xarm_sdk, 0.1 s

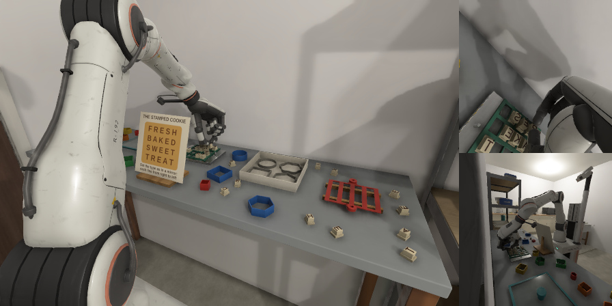R 699 214 853, -14 -29 -95, 99 -4 -13, 1, tips 25 49 155, 26 81 157, 9 63 92, -14 60 82, -31 58 74. Base. Camera -25 -268 1189, 81 44 -39, 47 -88 -2
arm.set_servo_cartesian([698.9, 213.7, 852.8, -172.2, 16.8, 90.0])
arm.set_gripper_position(7)
arm.move_thumb(24.6, 49.4, 154.8)
arm.move_index(26.2, 80.7, 156.8)
arm.move_middle(9.1, 62.9, 92.1)
arm.move_ring(-14.1, 59.8, 81.7)
arm.move_little(-30.6, 58.1, 74.5)
base.move(0.0, 0.0, 0.0)

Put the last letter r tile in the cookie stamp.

arm.set_servo_cartesian([700.1, 215.4, 850.7, -172.2, 16.8, 90.1])
arm.set_gripper_position(0)
arm.move_thumb(25.5, 53.9, 153.0)
arm.move_index(26.7, 77.0, 154.8)
arm.move_middle(9.1, 63.0, 91.6)
arm.move_ring(-14.2, 59.9, 81.3)
arm.move_little(-30.2, 58.4, 74.3)
base.move(0.0, -0.1, 0.0)
